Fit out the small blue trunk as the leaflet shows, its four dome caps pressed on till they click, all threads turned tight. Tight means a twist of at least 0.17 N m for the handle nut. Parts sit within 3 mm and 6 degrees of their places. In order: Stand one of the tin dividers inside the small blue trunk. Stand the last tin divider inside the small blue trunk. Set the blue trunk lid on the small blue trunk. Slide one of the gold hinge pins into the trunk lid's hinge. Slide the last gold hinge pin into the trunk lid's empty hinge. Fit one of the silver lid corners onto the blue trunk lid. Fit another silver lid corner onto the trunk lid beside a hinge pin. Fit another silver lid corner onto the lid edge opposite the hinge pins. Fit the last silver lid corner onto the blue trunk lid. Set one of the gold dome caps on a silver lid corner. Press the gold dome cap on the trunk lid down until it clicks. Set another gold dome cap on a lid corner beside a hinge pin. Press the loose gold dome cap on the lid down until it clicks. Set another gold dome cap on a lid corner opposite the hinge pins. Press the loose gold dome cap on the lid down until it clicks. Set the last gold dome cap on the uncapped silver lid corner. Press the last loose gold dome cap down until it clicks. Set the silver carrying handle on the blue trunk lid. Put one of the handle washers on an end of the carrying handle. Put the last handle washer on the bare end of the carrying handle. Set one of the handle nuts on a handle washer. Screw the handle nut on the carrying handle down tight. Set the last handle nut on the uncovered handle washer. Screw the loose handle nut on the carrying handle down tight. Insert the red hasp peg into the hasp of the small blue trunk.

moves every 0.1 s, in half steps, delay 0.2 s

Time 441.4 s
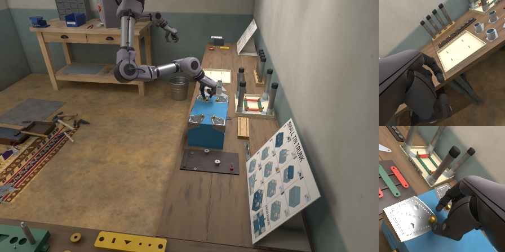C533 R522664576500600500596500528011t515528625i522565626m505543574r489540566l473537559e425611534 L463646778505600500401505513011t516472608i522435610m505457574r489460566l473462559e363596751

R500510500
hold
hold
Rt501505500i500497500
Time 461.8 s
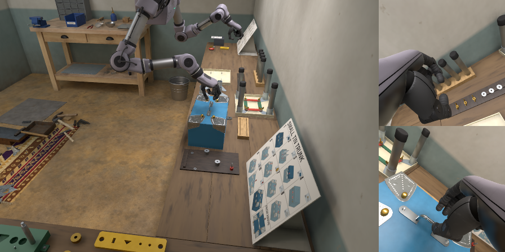C533 R524653554507600499599493492024t515527624i522567626m505565625r489540566l473538559e415608555 L579626724505600500400505504011t516472608i522435610m505457574r489460566l473462559e483619740

Rt500467498i503531498m500483457
Rt500476496i502521496
Rm500499486
Rm500500495
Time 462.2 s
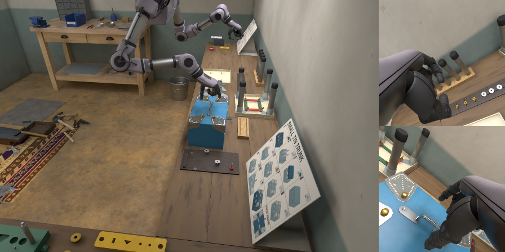C533 R524653554507600499599493492065t515492624i526601625m505543581r489540566l473538559e415608555 L579626724505600500400505504011t516472608i522435610m505457574r489460566l473462559e483619740

Rm500501496
hold
hold
hold
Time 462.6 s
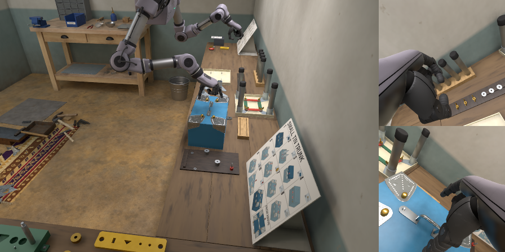C533 R524653554507600499599493492071t515488623i526605624m505544575r489540566l473538559e415608555 L579626724505600500400505504011t516472608i522435610m505457574r489460566l473462559e483619740

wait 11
R509494481500490502500t500508501i499493501
R521490459500480502500t500512501i499489501
R530484435500470502500t500513501i499488501
R535484431502464502500t500511496i499489497
R540482424502460502500t500511491i499490492
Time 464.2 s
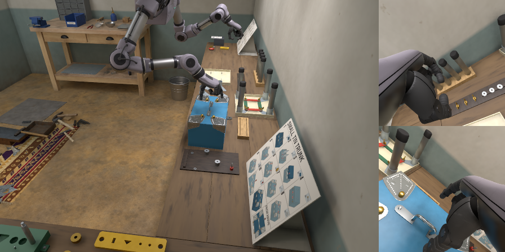C533 R527651548506600499600494502057t515498624i525595625m505544575r489540566l473538559e420594534 L579626724505600500400505504011t516472608i522435610m505457574r489460566l473462559e483619740

R542480420500460502500t500511487i499490488
R535480433500468500500t500510488i499491487
R526486452502476500500t500510493i499491492
R513494476t500510497i499491497
